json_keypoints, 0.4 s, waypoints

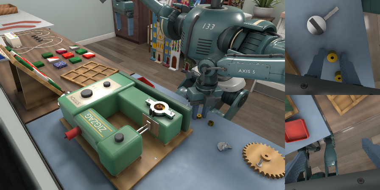R 347 -230 236, 0 0 -100, 0 -100 0, 110. L 280 225 12, 0 0 -100, -94 33 0, 29. Base. Camera 724 543 471, -42 -69 -58, -85 53 -1
{"right": {"points": [346.8, -229.8, 356.4, 346.8, -164.8, 236.4, 346.8, -294.8, 236.4]}, "left": {"points": [280.1, 224.1, 132.0, 256.8, 232.8, 12.1, 303.4, 216.3, 12.0]}, "base": [0.0, 0.0, 0.000]}

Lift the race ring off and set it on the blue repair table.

{"right": {"points": [347.1, -229.9, 356.4, 347.0, -164.8, 236.4, 347.1, -294.8, 236.4]}, "left": {"points": [281.4, 224.1, 152.3, 239.6, 240.9, 32.4, 323.0, 208.1, 32.2]}, "base": [-0.1, 0.0, 0.000]}
